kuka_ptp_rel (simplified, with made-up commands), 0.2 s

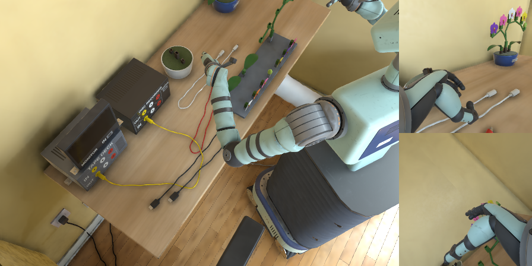R joints 23 40 -7 120 -102 27 -132, 489 -127 325, 7 99 12, 98 -9 19, 81, tips 13 -10 103, 18 89 104, 3 90 105. L joints 19 31 -5 102 48 -59 68, 573 253 66, 34 -56 -75, -91 -39 -12, 18, tips 14 -18 90, 14 -61 91, 6 -36 62. Torso joints 243. Base. Camera -211 701 1182, 41 -20 -89, -44 -90 0

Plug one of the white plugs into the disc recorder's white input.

R: PTP_REL {A1 -0.04, A2 0.02, A3 0.02, A4 0.12, A5 -0.14, A6 -0.01, A7 0.14}
L: PTP_REL {A1 8.47, A2 1.08, A3 -4.70, A4 -12.23, A5 10.17, A6 2.18, A7 -8.94}
